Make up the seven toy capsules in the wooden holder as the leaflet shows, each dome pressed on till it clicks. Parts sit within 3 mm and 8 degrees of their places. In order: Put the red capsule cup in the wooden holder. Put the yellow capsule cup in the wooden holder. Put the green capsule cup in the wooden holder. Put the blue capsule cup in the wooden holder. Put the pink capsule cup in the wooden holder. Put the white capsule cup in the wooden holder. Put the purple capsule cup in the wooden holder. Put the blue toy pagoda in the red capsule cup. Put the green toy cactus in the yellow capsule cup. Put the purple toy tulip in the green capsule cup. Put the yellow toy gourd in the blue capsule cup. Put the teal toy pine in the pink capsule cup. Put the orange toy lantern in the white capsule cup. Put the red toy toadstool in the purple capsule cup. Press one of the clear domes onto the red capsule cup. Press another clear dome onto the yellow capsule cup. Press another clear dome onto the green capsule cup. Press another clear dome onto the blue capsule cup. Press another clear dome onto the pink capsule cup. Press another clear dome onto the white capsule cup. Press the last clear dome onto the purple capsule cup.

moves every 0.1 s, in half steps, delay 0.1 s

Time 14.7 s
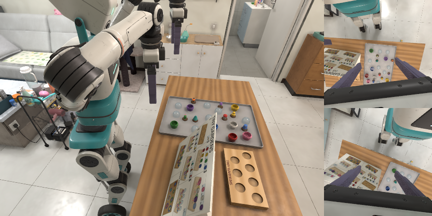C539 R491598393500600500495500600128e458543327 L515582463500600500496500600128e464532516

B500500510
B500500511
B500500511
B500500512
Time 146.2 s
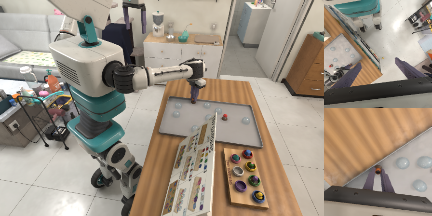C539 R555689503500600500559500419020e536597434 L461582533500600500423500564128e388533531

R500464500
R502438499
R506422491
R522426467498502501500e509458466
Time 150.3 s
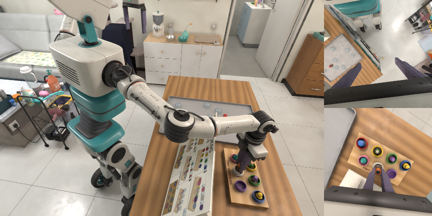C539 R586678362500600500517500401020e512600348 L461582533500600500423500564128e388533531

R500520500
R500520500
R500518500
R500516500
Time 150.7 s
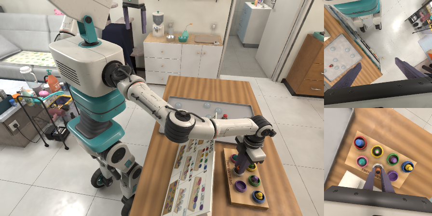C539 R586682362500600500517500401020e513600348 L461582533500600500423500564128e388533531

R500512500
R501506502
R500502500
hold
hold
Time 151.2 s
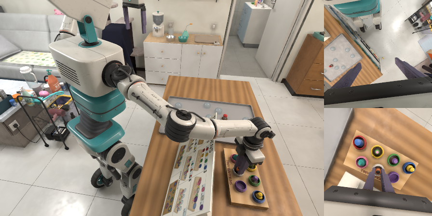C539 R586684362500600500517500401020e513600349 L461582533500600500423500564128e388533531

R500502500500500500513
hold
hold
hold
hold
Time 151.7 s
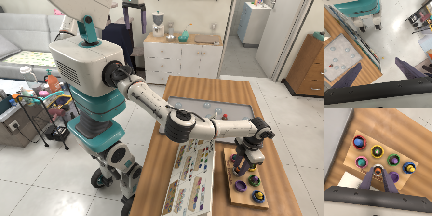C539 R586684362500600500517500401033e513600349 L461582533500600500423500564128e388533531

hold
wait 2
R500482500
R502462503500500500509
R515444519502494499500
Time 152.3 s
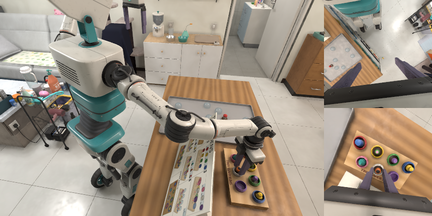C539 R586680362500600500517500401033e512600348 L461582533500600500423500564128e388533531

R531440540502486499500
R547460565501478497500
R557486585501472497500
R557500596501468497500
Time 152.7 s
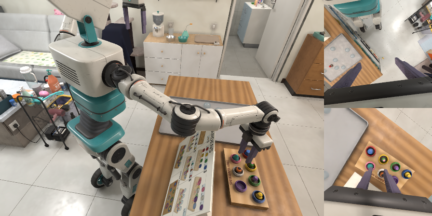C539 R595671375502600501532501405042e521596356 L461582533500600500423500564128e388533531

R551504601500466496500
R545504602501466494500
R537504605504466495500
R529506607504466495500e533486569
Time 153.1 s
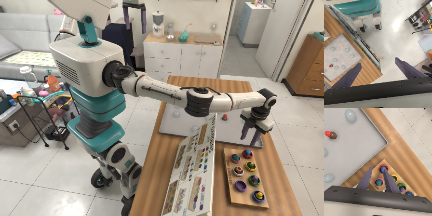C539 R605672398504600503555500417042e532592372 L461582533500600500423500564128e388533531

R521506610504466495500e531488566
R513502613504466495500e523492561
R503504612502464496500
R495506610504466495500
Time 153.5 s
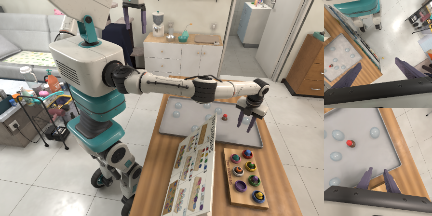C539 R607673422506600506575500434042e537590386 L461582533500600500423500564128e388533531

R487506613505466497500
R481504610503466498500
R474504607503468498500
R469514599505472497500
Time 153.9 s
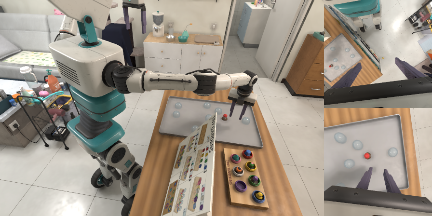C539 R603675447505599510589500455042e540590398 L461582534500600500423500564128e388533531

R469522584504476500500
R480530554503484501500
R491534523502492499500
R496524505
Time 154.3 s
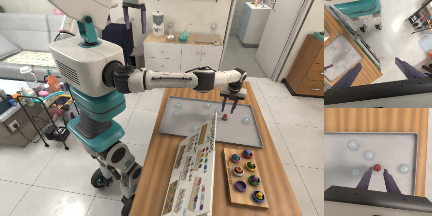C539 R598681459505599513594500467042e540593404 L461582534500600500423500564128e388533531

R498508501
hold
hold
hold
R502510499
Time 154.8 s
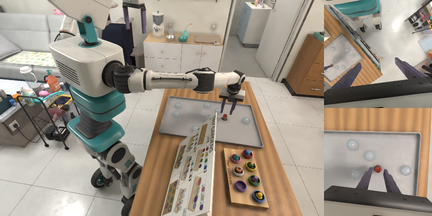C539 R598682459505599513595500467042e540593404 L461582533500600500423500564128e388533531

R502520499
R501526502
R501526502
R500522500
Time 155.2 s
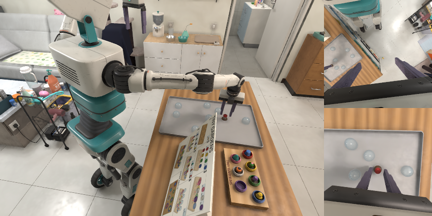C539 R598687459505599513595500467042e540596405 L461582533500600500423500564128e388533531

R502514499
hold
hold
R500500500500500500469
R500500500
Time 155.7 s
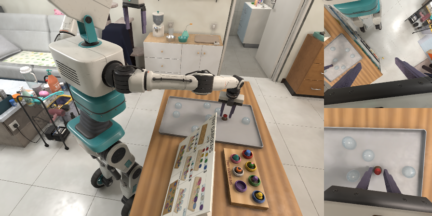C539 R599689459505599513594500467042e540597406 L461582533500600500423500564128e388533531

hold
hold
hold
hold
hold
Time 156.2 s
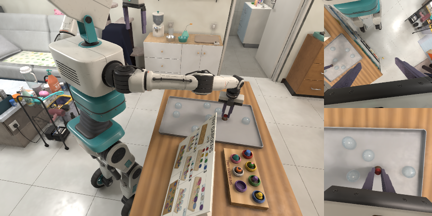C539 R599689459505599513594500467023e540597406 L461582533500600500423500564128e388533531

hold
R500482500
R500460500
R501434494e501464483 Le500500500
R505418485e499460477
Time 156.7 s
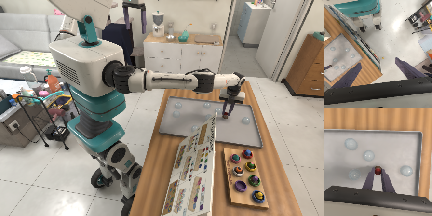C539 R599681459505599513594499467023e540593403 L461582533500600500423500564128e388533531

R513428454e497472462
R521450422e495484451
R525476403501500502500e490494444
R524490394
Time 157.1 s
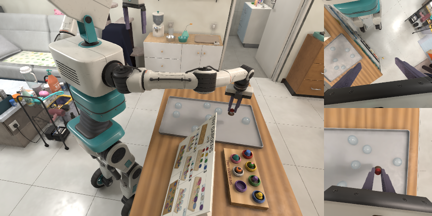C539 R603669444505599514595500467023e539588393 L461582533500600500423500564128e388533531

R519496390
R515496390
R509496389
R503496391498498501500
